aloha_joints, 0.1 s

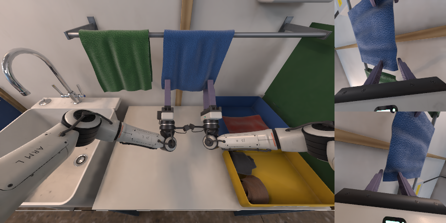R joints 70 35 -117 92 -61 -95 41, 613 -193 1069, 83 0 56, -56 0 83, 54. L joints 72 3 -121 78 -46 -103 32, 601 -2 1076, 83 0 55, 55 0 -83, 54. Torso joints 387. Base. Head 0 45. Camera 151 0 1358, 71 0 -71, 0 -100 0
[1.254, 0.059, -2.108, 1.364, -0.798, -1.806, 0.554, 0.42, 1.218, 0.615, -2.047, 1.605, -1.071, -1.659, 0.723, 0.42, 0.387, 0.000, 0.000, 0.000, 0.000, 0.787]

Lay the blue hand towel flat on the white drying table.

[1.253, 0.059, -2.109, 1.363, -0.798, -1.807, 0.555, 0.42, 1.218, 0.614, -2.047, 1.605, -1.071, -1.660, 0.723, 0.42, 0.387, 0.000, 0.000, 0.000, 0.002, 0.787]
